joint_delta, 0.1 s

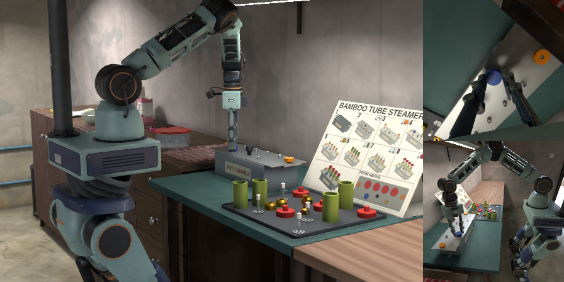R joints 9 55 51 88 -46 60 -86, 545 215 904, 0 0 -100, 65 76 0, 34. Torso joints 372. Base. Camera -650 -1540 1283, 53 83 -17, 84 -54 -1

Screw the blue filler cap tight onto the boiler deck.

R489490479500520490589494 B500500500
